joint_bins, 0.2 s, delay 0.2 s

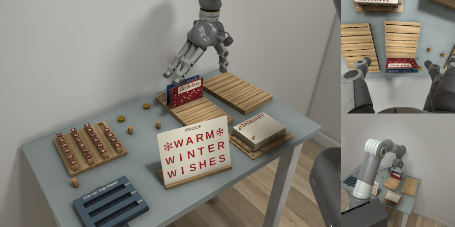R joints 56 29 -1 92 -13 70 -114, 392 -471 158, 6 5 -100, 82 57 8, 145, tips 0 -85 176, 30 124 157, 0 84 178, -30 119 162. Torso joints 698. Base. Camera 445 464 692, 5 -80 -60, -100 -4 -2

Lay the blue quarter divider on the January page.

128 142 130 112 129 129 127 244 128 128 128 128 128 128 128 128 128 128 128 128 128 128 128 128
